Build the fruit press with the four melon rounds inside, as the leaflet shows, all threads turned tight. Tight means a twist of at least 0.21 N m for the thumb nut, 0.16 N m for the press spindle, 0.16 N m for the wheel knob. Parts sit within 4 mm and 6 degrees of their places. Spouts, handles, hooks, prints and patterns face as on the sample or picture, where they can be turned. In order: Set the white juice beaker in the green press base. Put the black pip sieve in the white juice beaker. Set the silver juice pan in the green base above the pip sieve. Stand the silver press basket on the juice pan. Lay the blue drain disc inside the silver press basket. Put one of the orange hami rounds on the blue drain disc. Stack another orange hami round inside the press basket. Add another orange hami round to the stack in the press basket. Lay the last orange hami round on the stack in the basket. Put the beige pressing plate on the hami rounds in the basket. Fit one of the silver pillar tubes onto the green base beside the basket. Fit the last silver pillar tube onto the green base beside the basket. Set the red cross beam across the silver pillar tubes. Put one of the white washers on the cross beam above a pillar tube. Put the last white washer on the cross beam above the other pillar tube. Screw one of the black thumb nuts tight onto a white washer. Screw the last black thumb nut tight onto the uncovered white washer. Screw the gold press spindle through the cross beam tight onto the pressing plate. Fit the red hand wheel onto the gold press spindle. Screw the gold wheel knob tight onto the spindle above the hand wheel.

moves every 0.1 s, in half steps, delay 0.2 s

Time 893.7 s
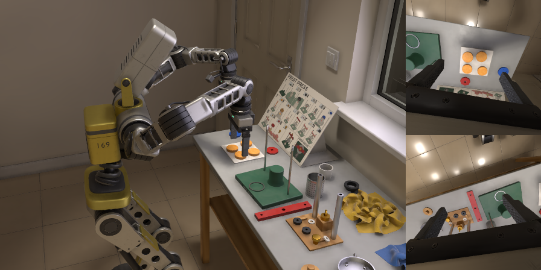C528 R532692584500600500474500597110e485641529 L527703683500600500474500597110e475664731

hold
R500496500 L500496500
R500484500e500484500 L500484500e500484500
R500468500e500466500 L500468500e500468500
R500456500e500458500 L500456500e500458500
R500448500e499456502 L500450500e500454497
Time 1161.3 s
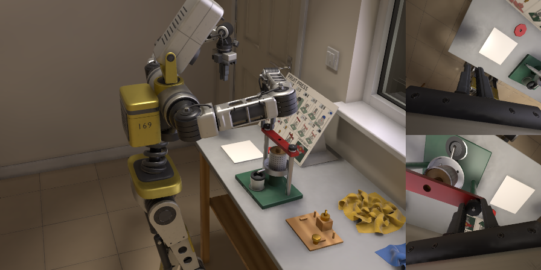C528 R565710650500600500415500553029e565648578 L524688723500600500562500421012e460657745

R500500500500582500500
R500500500500600500500
R500500500500602500500
R501500498500602500500e497484498
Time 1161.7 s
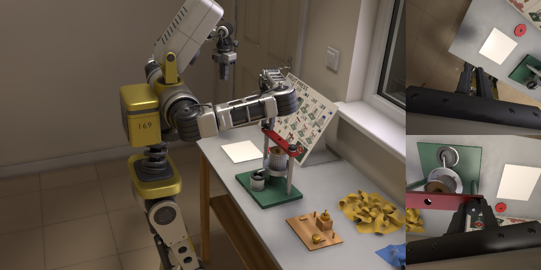C528 R565710651500600500460500592029e565647579 L524688723500600500562500421012e460657745

R501500498500604500500
R501500498500604500500
R501500498502602501500
R502500497502602501500
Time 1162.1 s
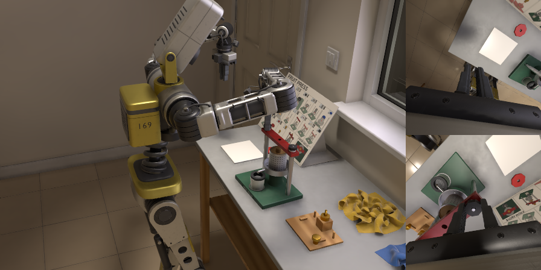C528 R565710651500600500536500593029e564644579 L524688723500600500562500421012e460657745

R502500497502604501500e496482499
R501500496500604500500
R501500496500602500500
R501500496500602500500
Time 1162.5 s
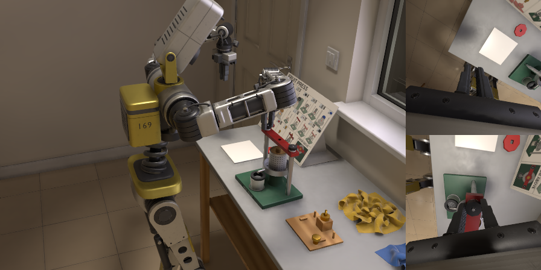C528 R565710651500600500587500550029e563641580 L524688723500600500562500421012e460657745

R501500496500604500500
R499500494500604500500
R499500494500602500500e492476501
R498500496500602500500
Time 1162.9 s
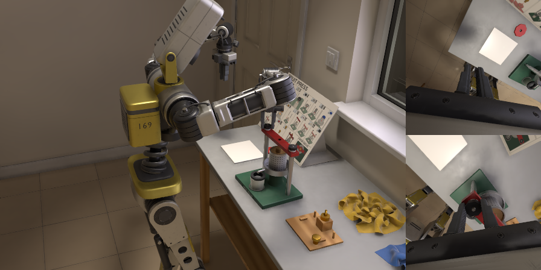C528 R565710651500600500597500474029e562638580 L524688723500600500562500421012e460657745

R498500496500602500500
R498500496500602500500
R498500496500602500500
R498500496500602500500
